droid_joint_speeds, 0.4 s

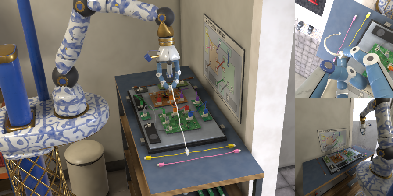R joints 15 17 -20 86 -9 71 -114, 446 -296 337, -4 -28 -96, 12 95 -28, 18, tips 0 28 102, 11 1 148, -12 2 149. Torso joints 591. Base. Camera 105 -1632 1053, 16 86 -49, 97 -22 -6

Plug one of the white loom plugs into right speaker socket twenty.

[0.13, 0.17, 0.01, -0.07, -0.03, -0.23, -0.25, 0.97, 0.000, 0.000, 0.000, 0.000, 0.000, 0.000, 0.000, 0.000, 0.000, 0.000, 0.000, 0.000, 0.000]
